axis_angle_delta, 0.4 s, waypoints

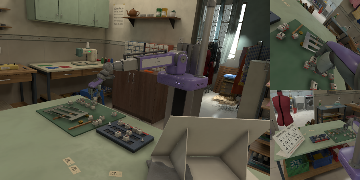R 689 -190 100, -1 -1 -100, 100 -3 -1, 3, tips 15 31 122, 16 65 123, 7 33 75, -8 29 69, -17 31 61. Base. Camera 1357 857 518, -68 -68 -27, -72 69 8

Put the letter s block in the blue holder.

position: 5.8 15.9 0.0; rotation: 0.13 -0.11 0.99 4.1; gripper: 0.0; thumb: 0.1 0.5 -0.1; index: 0.1 -0.5 -0.1; middle: 0.0 0.0 0.0; ring: 0.0 0.0 -0.1; little: 0.0 0.0 0.1
base: 0.0 0.0 0.0
